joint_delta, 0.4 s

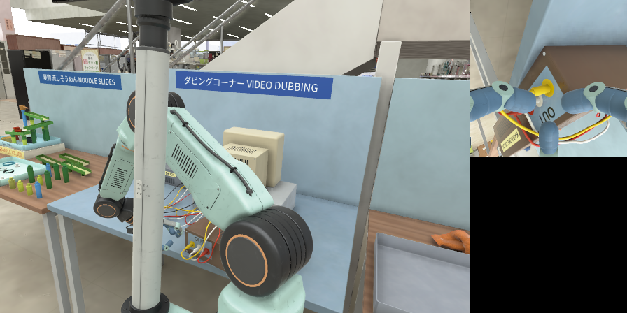R joints -75 53 95 -53 69 131, 251 400 79, 58 -47 -67, 72 -10 69, 26, tips 0 -21 133, 18 11 133, -18 11 132. Torso joints 295. Base. Camera -411 -118 622, 87 40 -29, 43 -90 4

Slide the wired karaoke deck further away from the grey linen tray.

R562594289598568365500t500500500i501501500m499500500 B500500500
